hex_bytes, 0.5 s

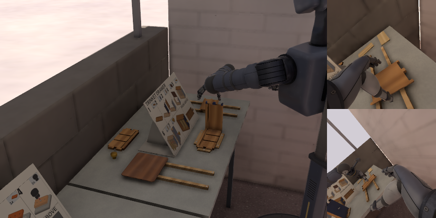R 621 805 1848, -94 22 -27, -29 -3 96, 96, tips 15 -12 123, 21 106 124, 3 106 125, -13 106 122, -28 103 103. L 252 880 1901, 1 100 7, 95 1 -32, 96, tips 15 12 123, 21 -106 124, 4 -106 125, -12 -107 121, -28 -104 102. Base. Camera 946, -1 45 89, 100 3 0

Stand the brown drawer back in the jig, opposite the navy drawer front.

8008008008008008000008008008008008008008008008008008008008008008007E780F8B97EF8167FF00B800800800800800800800800800800800800800800800800800800
